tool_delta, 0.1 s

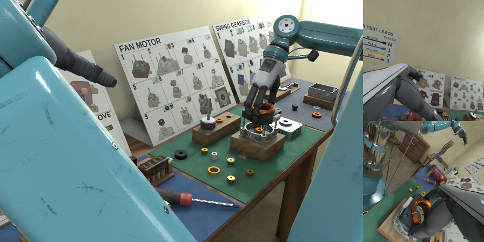R 224 369 836, 0 100 0, -67 0 -74, 74, tips 15 4 125, 21 92 126, 4 93 125. L -130 112 372, 33 50 80, 89 13 -44, 96, tips 15 12 123, 21 -106 124, 4 -106 125. Base. Camera 484, 1 43 90, 100 -2 0

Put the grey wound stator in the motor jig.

R500500519500500500485t503537494i498475498m501487499 L500500500 B500500500
